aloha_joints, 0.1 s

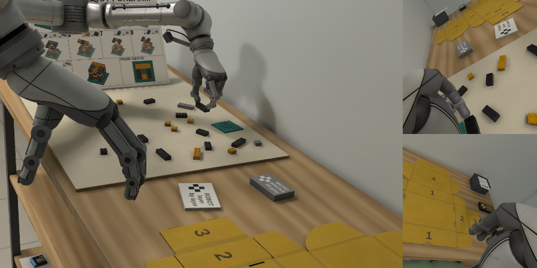R joints 60 110 -47 117 -86 61 -148, 493 -400 280, 0 0 -100, 100 0 0, 104, tips 9 -10 133, 25 112 135, 7 113 135, -11 113 131. L joints 37 69 -26 87 102 -71 -38, 642 444 71, -5 -6 -100, -57 82 -2, 25, tips 15 -21 122, 17 -76 124, 7 -48 68, -11 -46 60. Torso joints 670. Base. Camera 619 -997 598, 2 92 -39, 100 2 8
[0.654, 1.198, -0.459, 1.522, 1.773, -1.245, -0.669, 0.24, 0.015, -0.021, 0.122, 0.017, -0.076, 0.124, 0.007, -0.048, 0.068, -0.011, -0.046, 0.060, 1.048, 1.919, -0.823, 2.049, -1.505, 1.058, -2.580, 1.00, 0.009, -0.010, 0.133, 0.025, 0.112, 0.135, 0.007, 0.113, 0.135, -0.011, 0.113, 0.131, 0.670, 0.000, 0.000, 0.000]

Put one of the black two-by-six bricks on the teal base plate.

[0.734, 1.113, -0.507, 1.370, 1.723, -1.246, -0.702, 0.10, 0.016, -0.029, 0.121, 0.018, -0.068, 0.121, 0.007, -0.048, 0.068, -0.011, -0.046, 0.060, 1.047, 1.921, -0.824, 2.050, -1.502, 1.055, -2.581, 1.00, 0.009, -0.010, 0.133, 0.025, 0.112, 0.135, 0.007, 0.113, 0.135, -0.011, 0.113, 0.131, 0.670, 0.000, 0.000, 0.000]
